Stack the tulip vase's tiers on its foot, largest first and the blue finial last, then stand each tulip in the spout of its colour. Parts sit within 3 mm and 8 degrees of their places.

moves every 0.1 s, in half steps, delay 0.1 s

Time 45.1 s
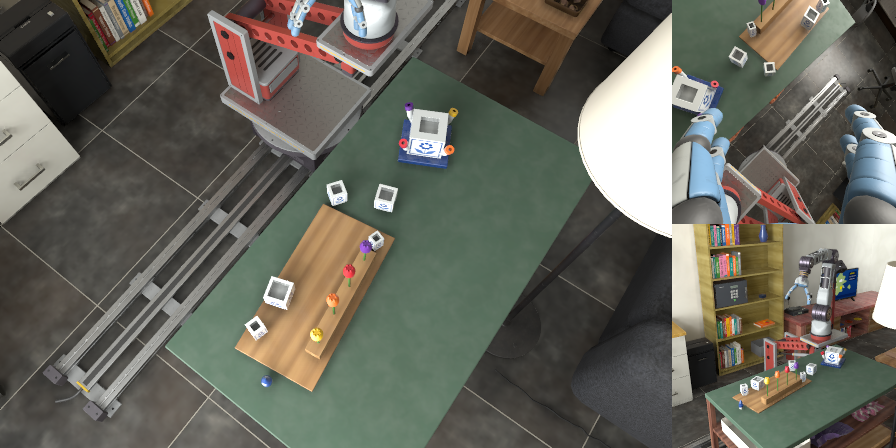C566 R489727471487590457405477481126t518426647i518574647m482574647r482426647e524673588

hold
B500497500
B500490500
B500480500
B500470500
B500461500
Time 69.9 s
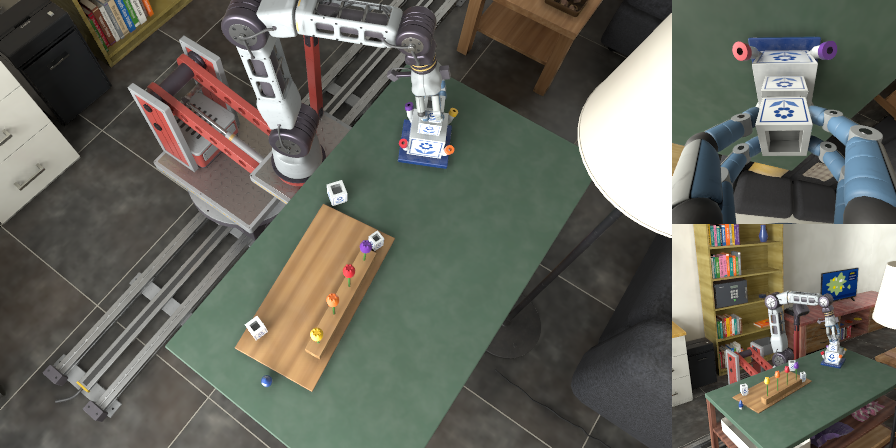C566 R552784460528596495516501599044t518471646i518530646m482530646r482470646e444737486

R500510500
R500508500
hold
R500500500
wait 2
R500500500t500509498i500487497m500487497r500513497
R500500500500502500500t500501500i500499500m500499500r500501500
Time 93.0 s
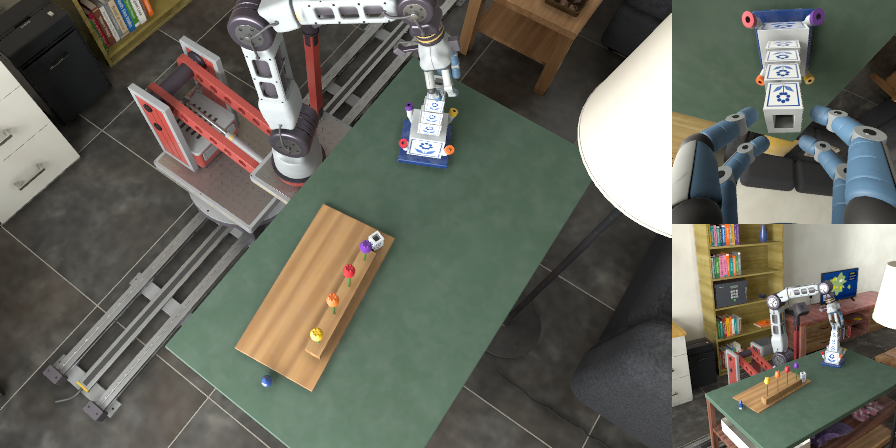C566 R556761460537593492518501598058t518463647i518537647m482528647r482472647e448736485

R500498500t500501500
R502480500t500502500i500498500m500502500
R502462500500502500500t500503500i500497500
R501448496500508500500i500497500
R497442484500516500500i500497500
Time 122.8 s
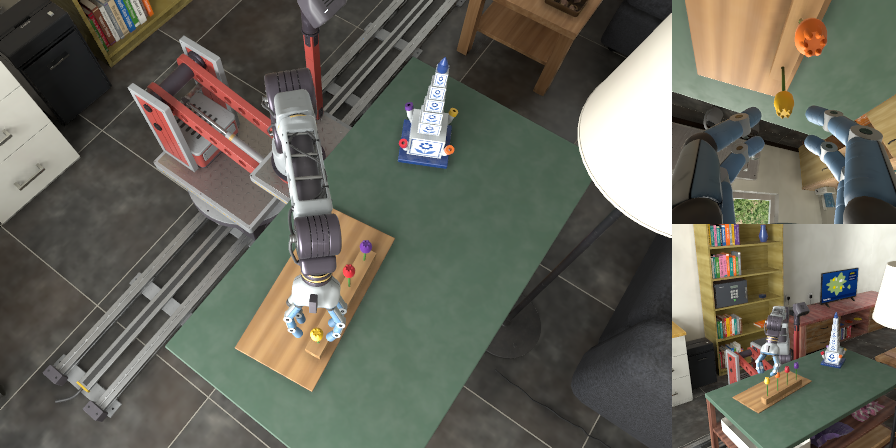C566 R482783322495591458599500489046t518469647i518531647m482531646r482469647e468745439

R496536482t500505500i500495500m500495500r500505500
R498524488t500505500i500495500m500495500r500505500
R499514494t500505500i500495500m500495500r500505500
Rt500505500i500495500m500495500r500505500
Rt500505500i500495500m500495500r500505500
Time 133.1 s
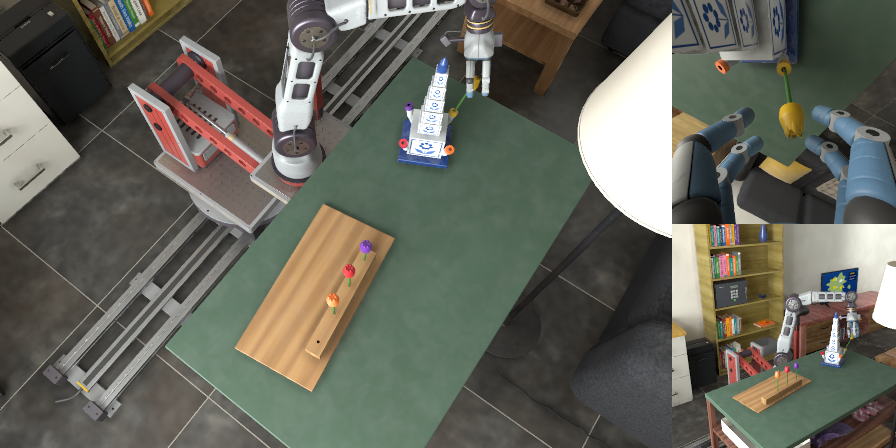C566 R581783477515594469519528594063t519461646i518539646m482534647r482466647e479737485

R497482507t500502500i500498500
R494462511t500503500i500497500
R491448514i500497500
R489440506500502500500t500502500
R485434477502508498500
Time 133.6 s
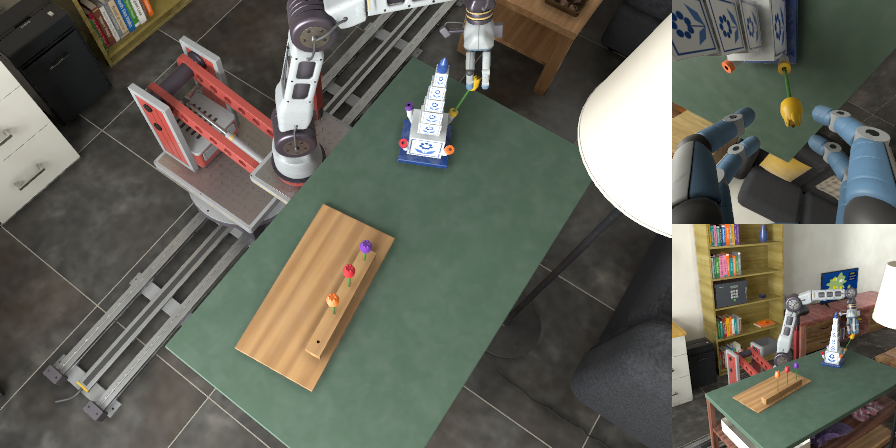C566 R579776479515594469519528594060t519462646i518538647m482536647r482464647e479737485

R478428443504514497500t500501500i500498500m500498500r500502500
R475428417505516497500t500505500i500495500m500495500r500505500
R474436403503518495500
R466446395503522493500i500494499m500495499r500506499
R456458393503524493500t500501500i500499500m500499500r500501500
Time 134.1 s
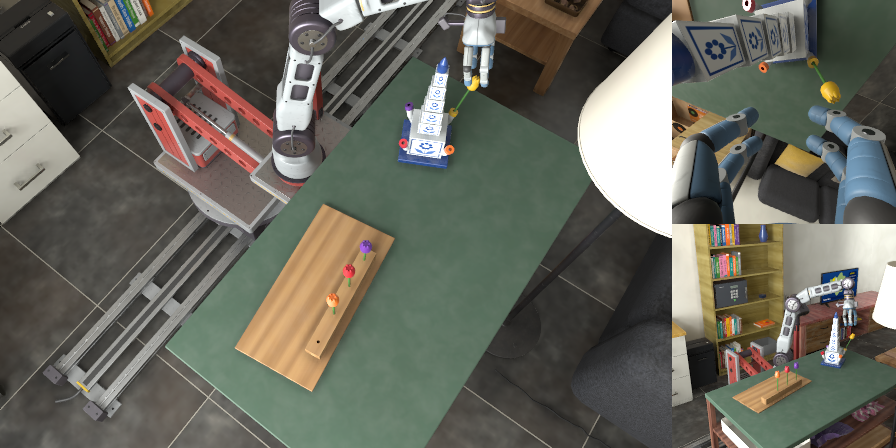C566 R573756460514595471533523592050t519467647i518533647m482532647r482468647e479737481

R446474393503524493500t500501500i500499500
R438488394503524493500
R432498395503526493500
R428506398500526492500
R425512401500528492500
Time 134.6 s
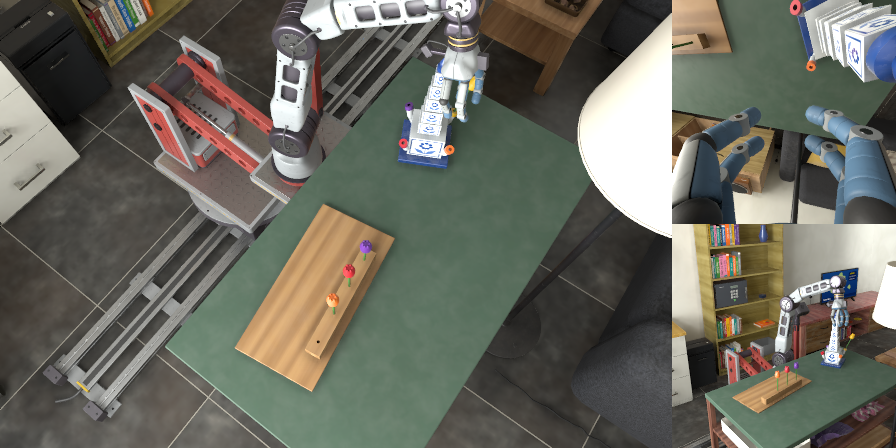C566 R557751431514595471555517582047t519468647i518531646m482532647r482469647e469736478

R424518405500528492500
R422522406498528492500
R420524408498528490500
R420526408498528490500
R420526408496528493500
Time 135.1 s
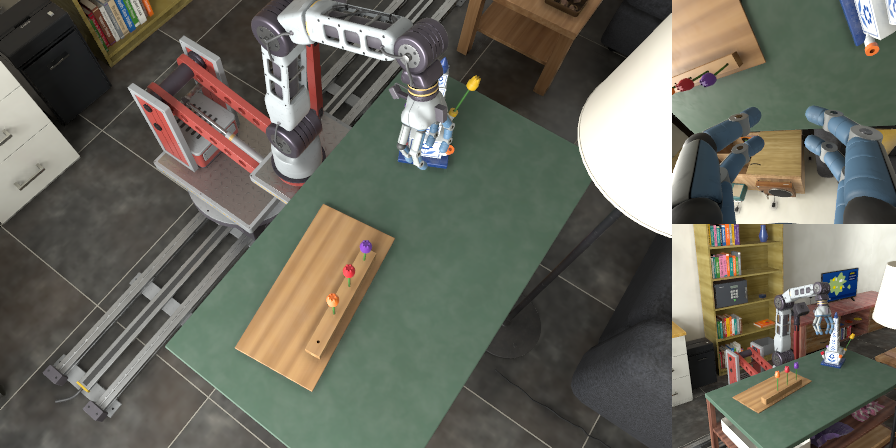C566 R538756407515594468573511567047t519469647i518531646m482532647r482469647e462736481

R420528408496528493500
R422528408496528493500
R422528408494528493500
R422530408494528493500
R424528407494526493500
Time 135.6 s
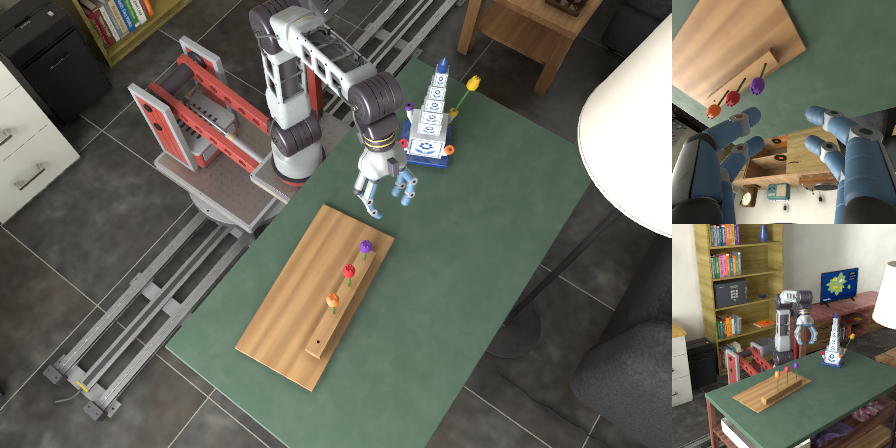C566 R517763382513592463589506545047t519469647i518531646m482532647r482469647e461736481

R426530405494524493500
R426532405495524495500
R428536406493522497500
R438538415493520497500
R452540426495516497500
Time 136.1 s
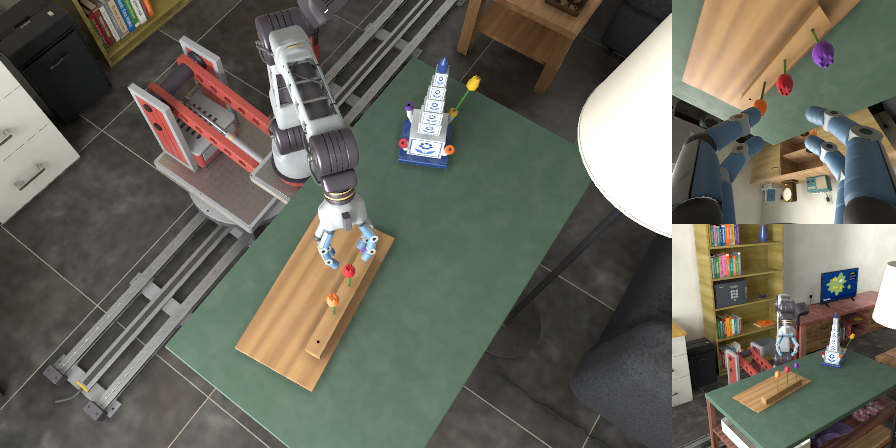C566 R496772356510589456597501524047t519469647i518531646m482532647r482469647e464736471

R473538446496510499500
R487532468498506498500
R495516487
R501506496
hold
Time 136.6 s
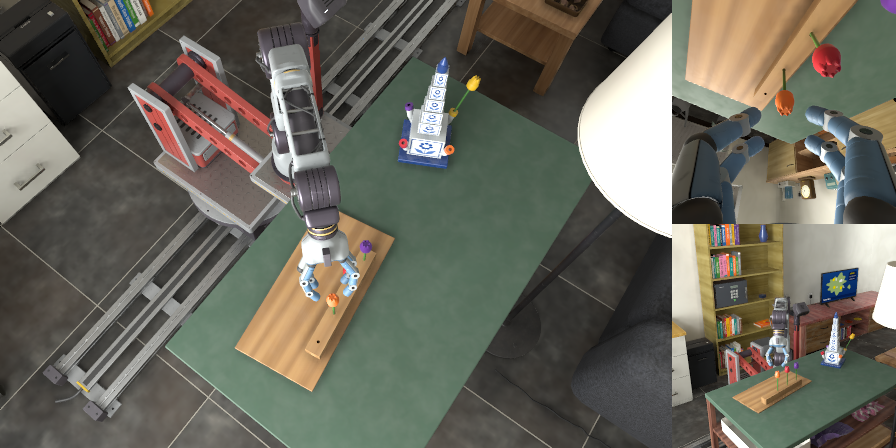C566 R489780343508588454599499515047t519469647i518531646m482532647r482469647e464737463

hold
R501514494498500500500
R501530485496500499500t500502500i500498500m500498500r500502500
R504540481t500505500i500495500m500495500r500505500
R504542479r500505500
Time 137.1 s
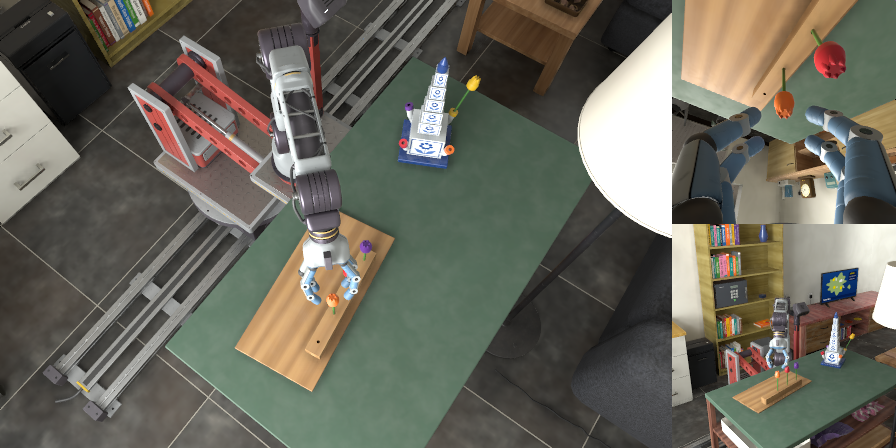C566 R490783341508587452599499515046t519469647i518531646m482532647r482469647e465737463

R504536481t500505500i500495500m500495500r500505500
R502524487t500505500i500495500m500495500r500505500
R501510494t500505500i500495500m500495500r500505500
Rt500505500i500495500m500495500r500505500
Rt500505500i500495500m500495500r500505500
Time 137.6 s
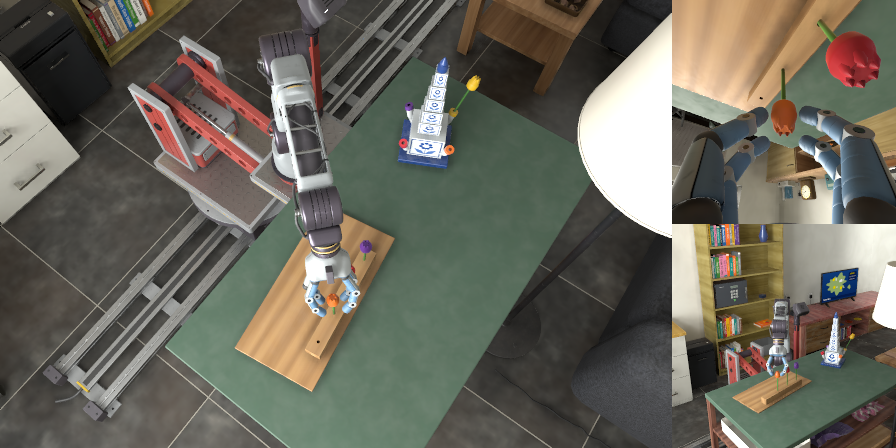C566 R490791337508587452599499515031t519477647i518523646m482524647r482476647e465738459

R500500500t500505500i500495500m500495500r500505500
Rt500499500i500501500m500495500r500505500
Rt500499500m500495500r500505500
Rm500495500r500505500
Ri500499500m500495500r500505500
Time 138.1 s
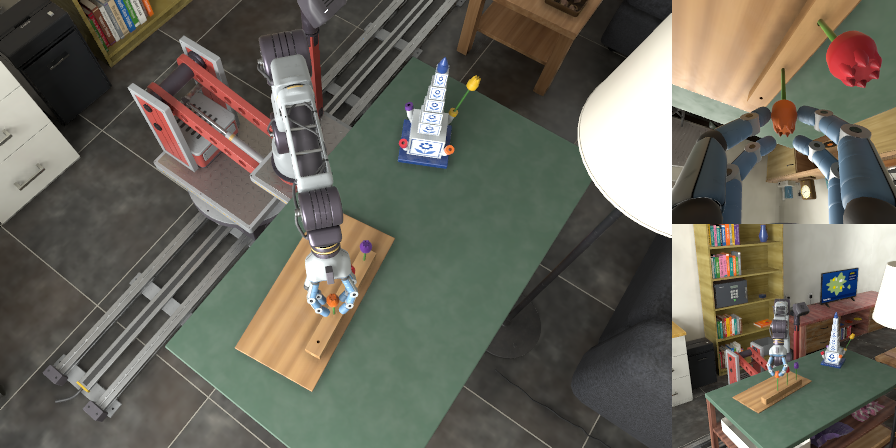C566 R490791337508587452599499515027t519479647i518522647m482517647r482483647e465738459

Ri500499500m500495500r500506500
Rm500495500r500506500
Rm500495500r500506500
Rm500495500r500506500
Rm500495500
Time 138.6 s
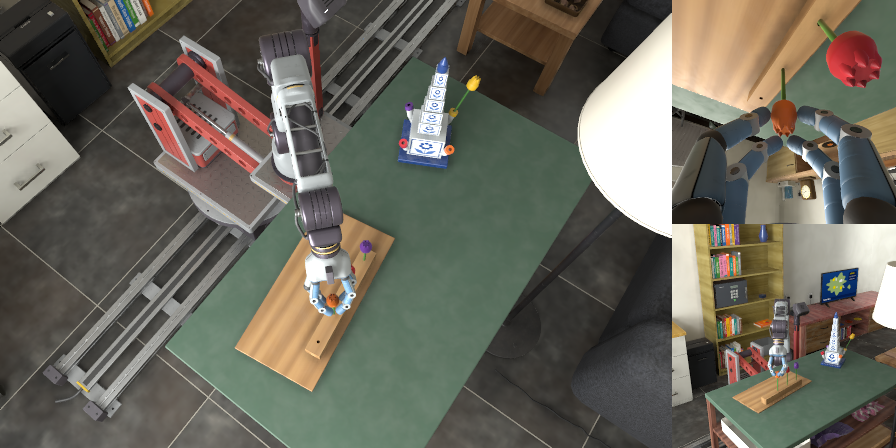C566 R490791337508587452599499515027t519479647i518522647m482510647r482491647e465738459

Rt500504499i500495499m500496498r500504498
Rt500510497i500487496m500489494r500512494
Rt500514495i500481493m500483491r500518490
Ri500481493
Rt500513495
R500496500i500481493m500483491r500517491
R500480500
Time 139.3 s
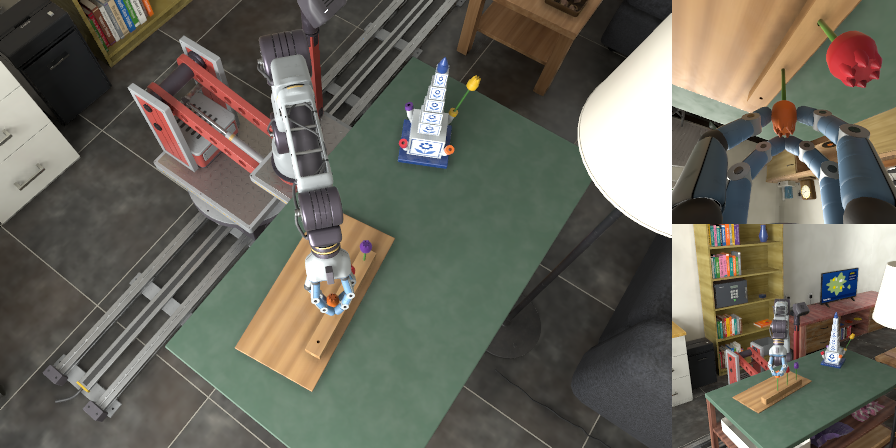C566 R490791337508587452599499515023t519481646i518520646m482506646r482495646e465738459

R500462500t500513495i500480492r500518490
R500450500t500514495m500482491
R507442503500498500500r500519490
R532440516504490499500
R561444530506484499500
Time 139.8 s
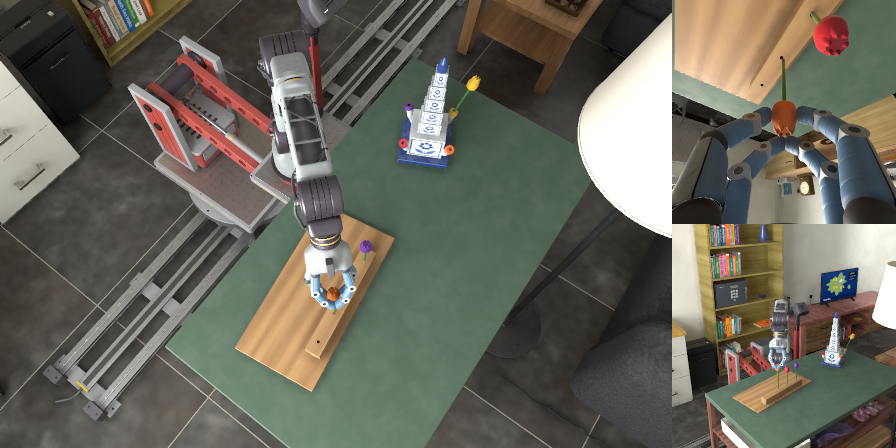C566 R492779338509587452599499516022t519482646i518520646m482506646r482496646e465738459

R584456544510478500500
R598468560512472500500
R598478572512468498500
R594482581512466498500
R591486586514464499500
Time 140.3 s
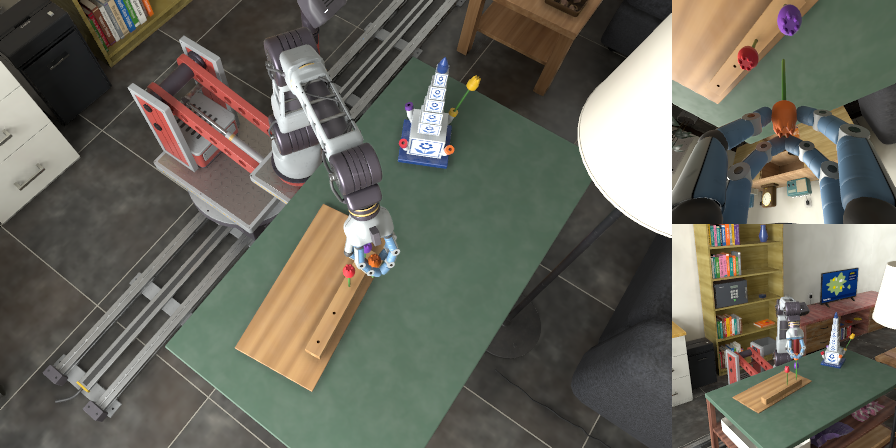C566 R516769354520591464592496540022t519482646i518520646m482506646r482496646e469738460

R587486588514460499500
R586486591514458499500
R584488593516458499500
R584490593516456499500
R584490593514456499500
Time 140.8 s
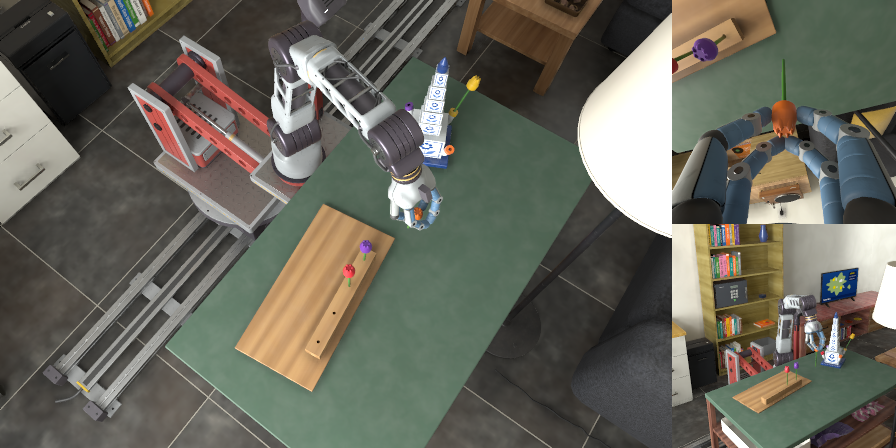C566 R539766380529595486571489570022t519482646i518520646m482506646r482496646e472738463

R584490593514456499500
R584492593514456499500
R582496594514456499500
R583496595514458499500
R581500596512462500500
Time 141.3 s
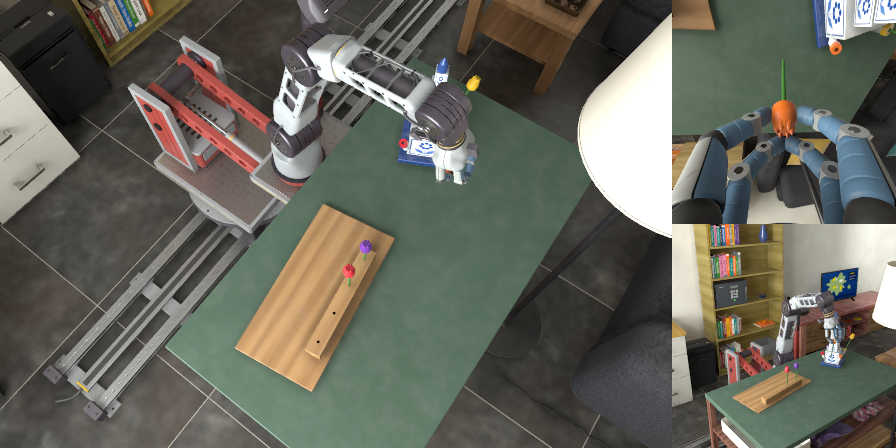C566 R564763409529595512534478591022t519482646i518520646m482506646r482496646e482740461

R576506595510464498500
R560520586510470498500
R541532569508476498500
R517536543504486499500
R502532522502494500500
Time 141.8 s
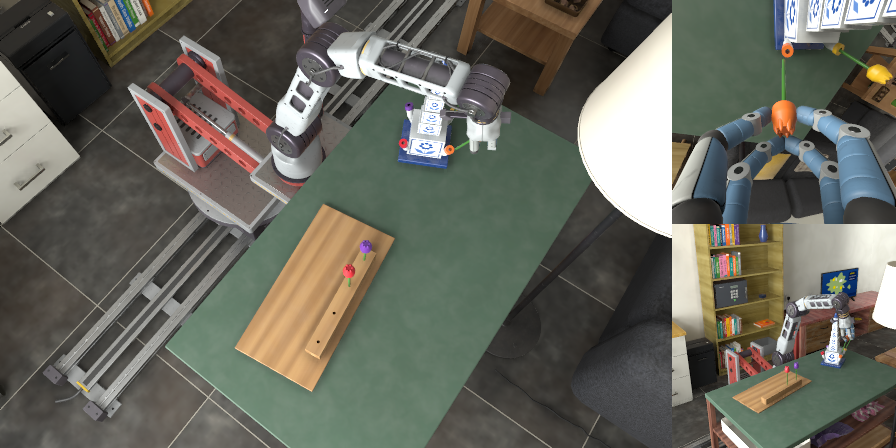C566 R577768429525594524511472595022t519482646i518520646m482506646r482496646e488741463

R497518507502498500500
hold
hold
hold
R498502500
R495504503
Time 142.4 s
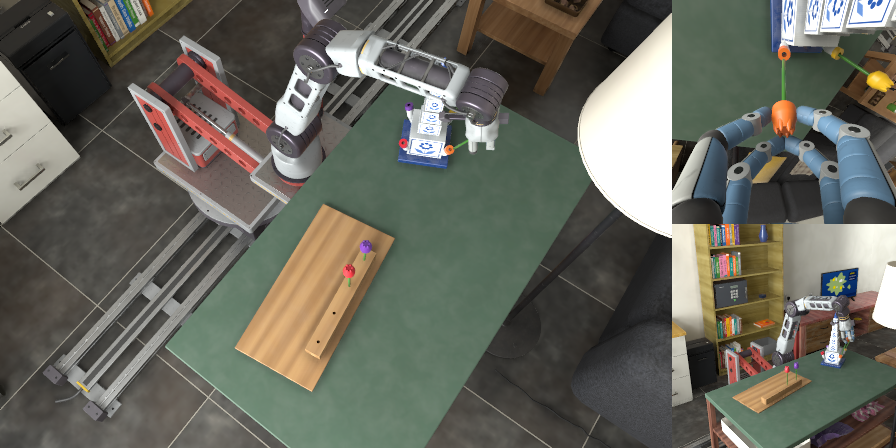C566 R577772431525593526510471595022t519482646i518520646m482506646r482496646e486740465

R493506504
R493508504
R495508505
R495508505
R496510503
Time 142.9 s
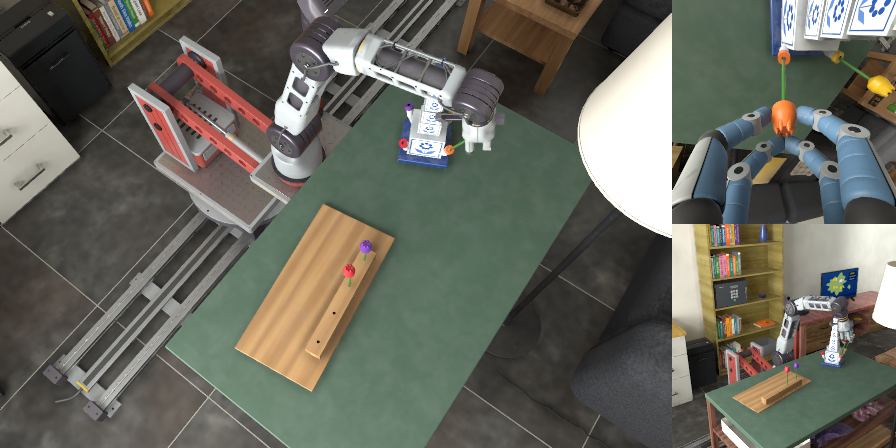C566 R575773432525593526510471595022t519482646i518520646m482506646r482496646e484740466

R498510502
R499512504
R497510505
R496510503
R496510503
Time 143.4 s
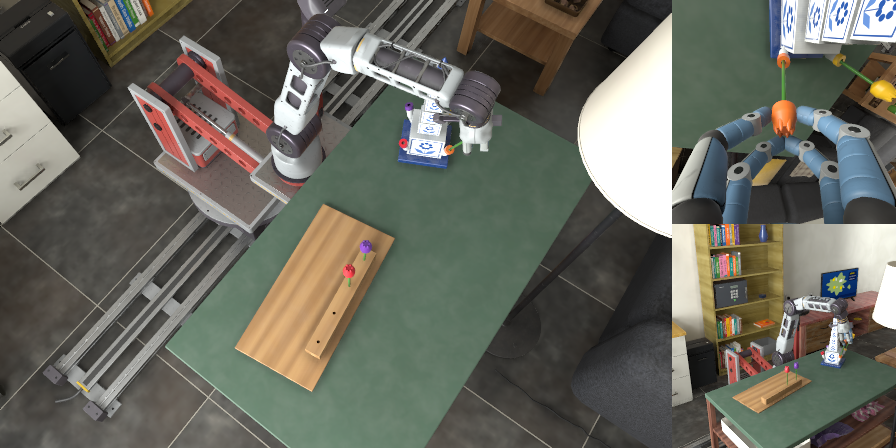C566 R574776433525593526510471595022t519482646i518520646m482506646r482496646e482739468

R499510504
R499510504
R496512503
R496510503
R498510502
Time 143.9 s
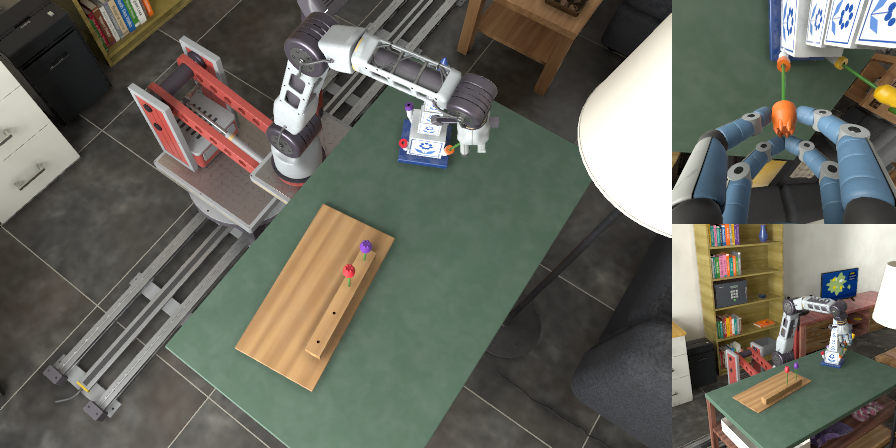C566 R573779434525593526510471595022t519482646i518520646m482506646r482496646e481738469

R499510504
R497510505
R497510505
R498508502
hold
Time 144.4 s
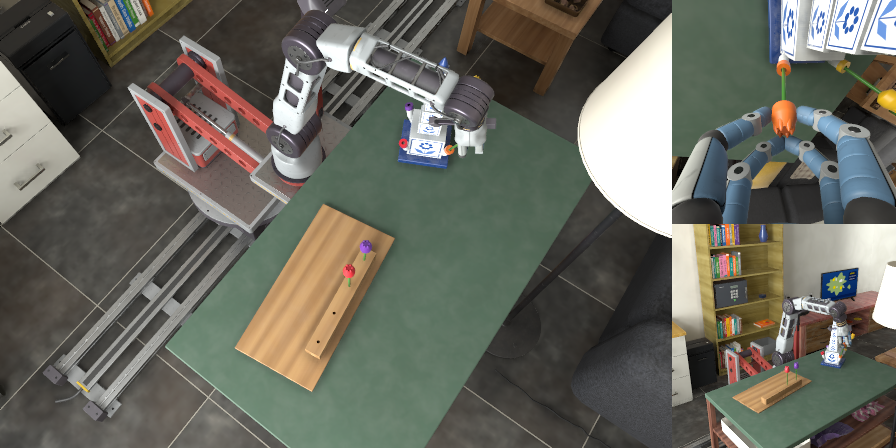C566 R573782435525593526510471595022t519482646i518520646m482506646r482496646e480738470

R500500500
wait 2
Rt500507498i500489497m500491496r500510496
R500500500500502500500t500500501i500499500m500499500r500501500
Rt500499500i500501500m500501500r500499500
hold
Rt500500499i500501499m500500499r500500499
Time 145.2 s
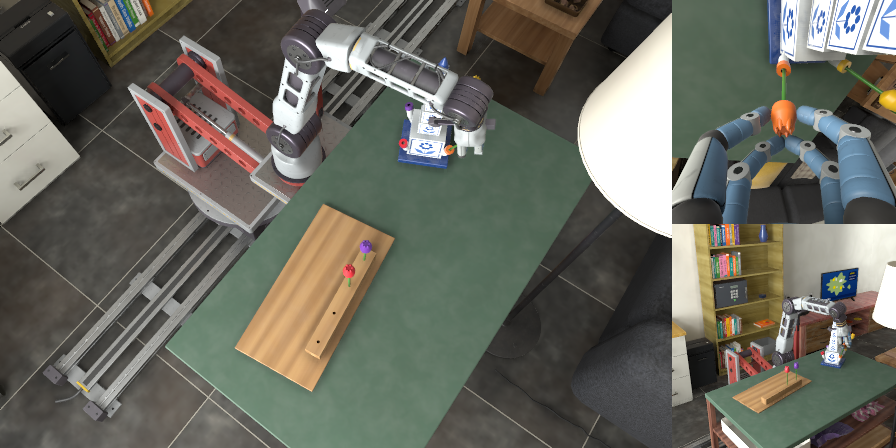C566 R573782435525593525511471595026t519480647i518521647m482508646r482494647e479738470

Rt500499499m500501499r500499499
Rt500495500i500505500m500505500r500495500
Rt500492499i500508500m500512500r500488500
Rt500490500i500511501m500519501r500482501
Rt500490500i500512500m500519501r500479500
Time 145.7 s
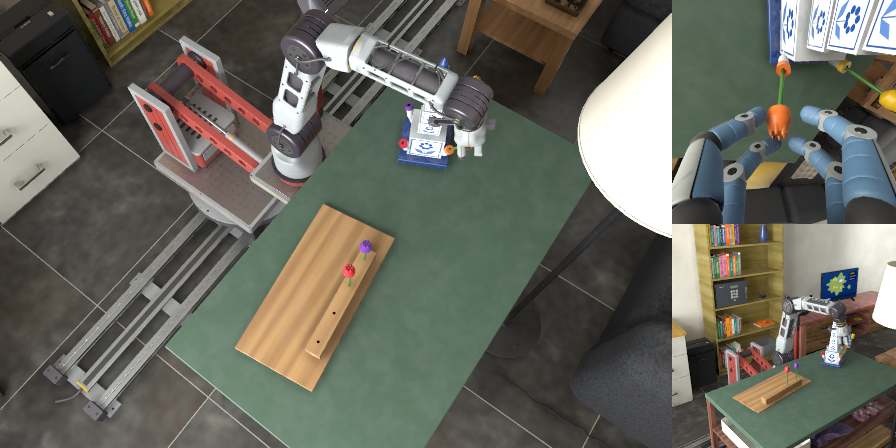C566 R573782435525593525511471595042t519472646i518529646m482518646r482483646e479738470

Rt500489500i500512500m500517500r500481500
Rt500492500m500512500r500487500
Rt500496500i500504500m500507500
R498498500t500500501i500501500
R495482495t500502500i500499500
